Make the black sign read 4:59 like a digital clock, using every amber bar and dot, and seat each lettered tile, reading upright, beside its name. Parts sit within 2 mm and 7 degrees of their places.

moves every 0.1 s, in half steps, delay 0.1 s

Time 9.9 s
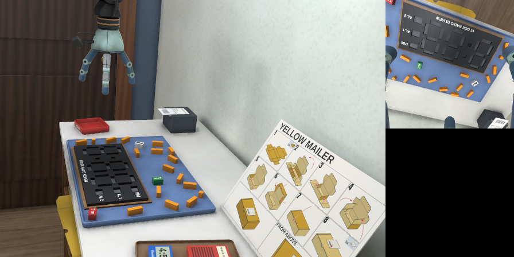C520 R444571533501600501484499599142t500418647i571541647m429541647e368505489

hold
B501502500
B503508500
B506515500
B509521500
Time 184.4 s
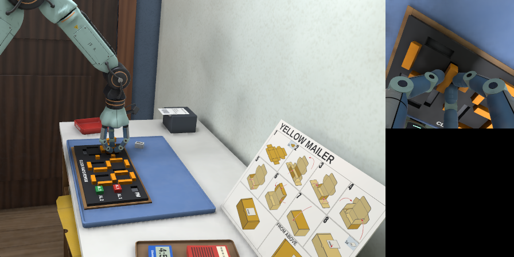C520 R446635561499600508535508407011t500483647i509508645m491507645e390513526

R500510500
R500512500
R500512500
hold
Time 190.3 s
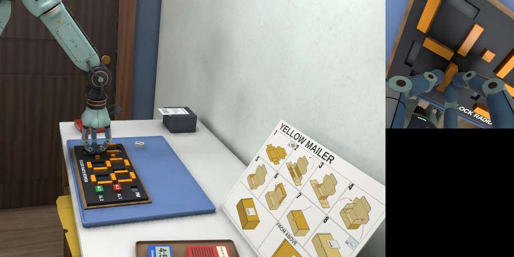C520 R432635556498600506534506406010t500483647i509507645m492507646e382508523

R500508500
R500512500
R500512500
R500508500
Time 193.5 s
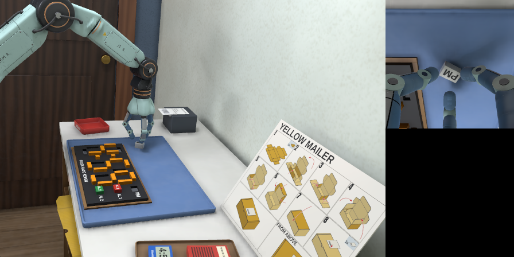C520 R464633588501600501599499484034t500475647i522512646m478512646e403528542

R500520500
R500520500
R500516500t500505500i496498500m504498500
R500512500
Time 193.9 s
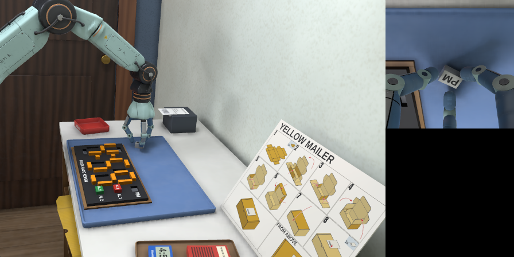C520 R464637588501600501599499484034t500475647i521512646m478512646e404530543

Rt500505500
Rt500505500i496498500m504498500
Rt500505500
Rt500505500i496498500m504498500
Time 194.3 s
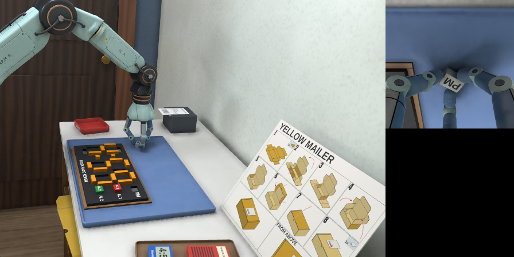C520 R464638588501600501599499484023t500482647i517510646m483510646e404530543

Rt500502499i497498499m503498499
R500498500t500503498i494497497m505497497
R500480500
R501462496500496500500
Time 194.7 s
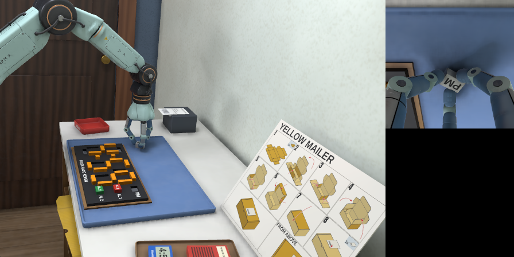C520 R464636588501600501599499484020t500483647i516509646m484509646e404529543

R503458470500476500500i496498498
R507464437500454500500
R509476406501432502500
R511486387499416503500
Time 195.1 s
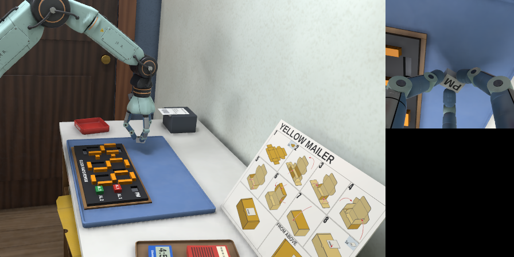C520 R465629575501600501599499517020t500483646i516509646m484509646e401523535

R511494379498410501500
R511496379500408500500
R511498379498408501500
R513500378498410501500
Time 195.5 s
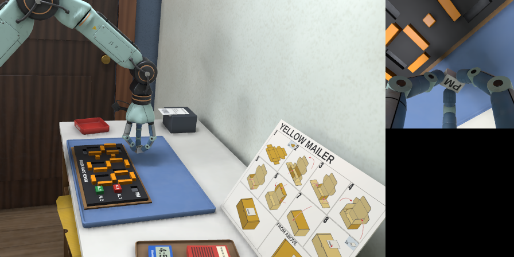C520 R468628548501600501565499576020t500483646i516509646m484509646e399518524

R511502379498410501500
R511504379499408498500
R511506379499408498500m505499498
R512508382497412499500
